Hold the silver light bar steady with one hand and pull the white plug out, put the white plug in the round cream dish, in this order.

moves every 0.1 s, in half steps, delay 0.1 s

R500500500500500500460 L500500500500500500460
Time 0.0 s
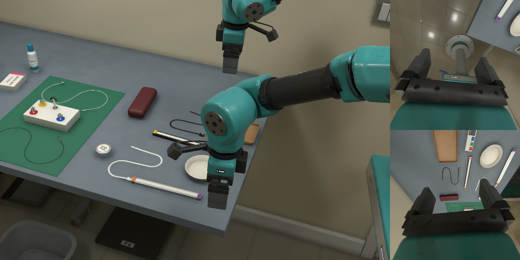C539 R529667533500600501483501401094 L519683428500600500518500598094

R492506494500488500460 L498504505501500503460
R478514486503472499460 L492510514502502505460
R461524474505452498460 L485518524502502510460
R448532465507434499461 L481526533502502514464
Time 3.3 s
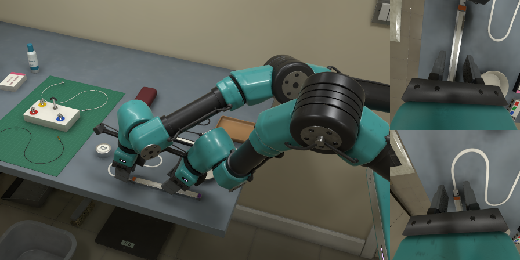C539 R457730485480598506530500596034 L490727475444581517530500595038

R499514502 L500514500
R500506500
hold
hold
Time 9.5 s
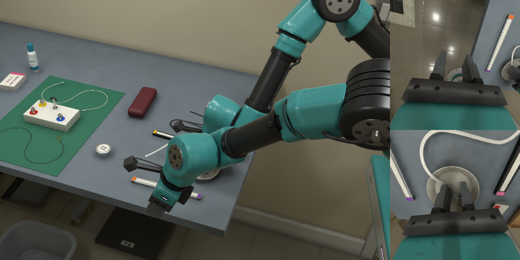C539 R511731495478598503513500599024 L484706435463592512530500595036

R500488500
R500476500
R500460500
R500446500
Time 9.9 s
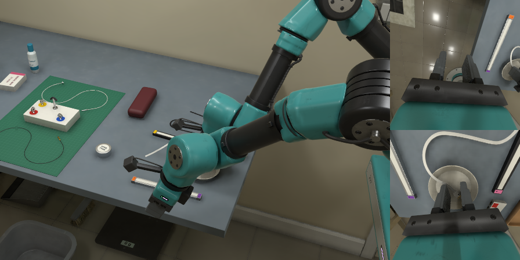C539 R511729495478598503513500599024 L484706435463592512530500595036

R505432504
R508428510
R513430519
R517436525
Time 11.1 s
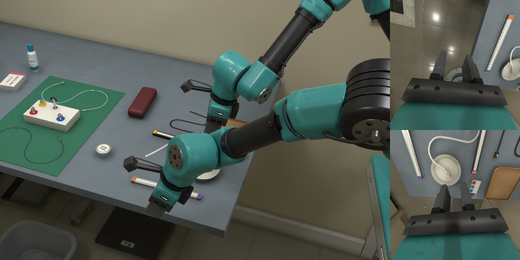C539 R516703502478598503513500599024 L484706435463592512530500595036

hold
hold
hold
hold
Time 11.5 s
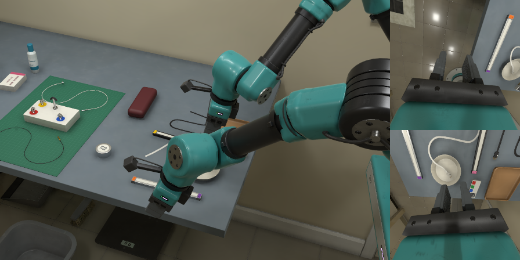C539 R516703502478598503513500599024 L484706435463592512530500595036

done
